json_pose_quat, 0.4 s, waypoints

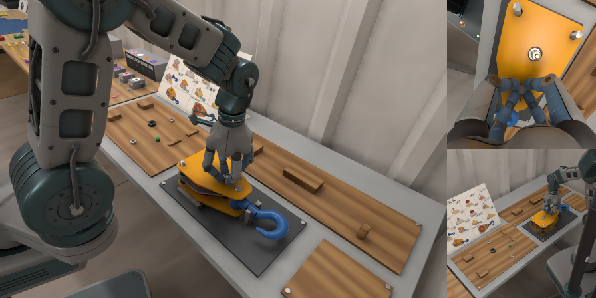R 496 -39 92, 0 0 -100, 99 -13 0, 16, tips 0 -17 156, 18 0 156, 0 17 157, -17 0 156. Base. Camera 252 -461 540, 38 70 -60, 90 -44 5
{"arm": {"position": [0.496, -0.039, 0.092], "rotation": [0.001, 0.752, 0.660, 0.000], "gripper": 0.016, "thumb": [0.000, -0.017, 0.156], "index": [0.018, 0.000, 0.156], "middle": [0.000, 0.017, 0.157], "ring": [-0.017, 0.000, 0.156]}, "base": [0.000, 0.000, 0.000]}

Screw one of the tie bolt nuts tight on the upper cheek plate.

{"arm": {"position": [0.496, -0.039, 0.093], "rotation": [0.001, 0.972, 0.236, -0.002], "gripper": 0.001, "thumb": [0.000, -0.012, 0.154], "index": [0.008, 0.000, 0.151], "middle": [0.000, 0.007, 0.152], "ring": [-0.007, 0.000, 0.152]}}
